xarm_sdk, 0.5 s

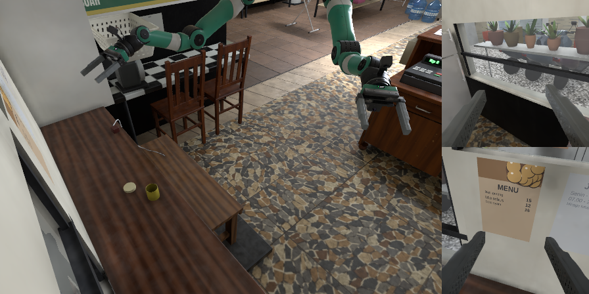R 583 -631 594, 85 -42 -32, -44 -90 0, 80. L 737 262 617, 98 -2 -17, -2 -100 0, 80. Base. Camera 1317 -11 990, -74 -17 -65, -21 98 -1
right.set_servo_cartesian([583.2, -631.1, 594.2, 179.5, -71.6, -25.8])
right.set_gripper_position(850)
left.set_servo_cartesian([737.0, 261.6, 617.0, 179.6, -80.1, -0.8])
left.set_gripper_position(850)
base.move(0.0, 0.0, 0.0)

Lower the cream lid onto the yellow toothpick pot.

right.set_servo_cartesian([583.2, -631.1, 541.9, 179.5, -71.6, -25.8])
left.set_servo_cartesian([737.0, 261.7, 565.6, 179.7, -80.1, -0.8])
base.move(-0.1, 0.1, 0.0)
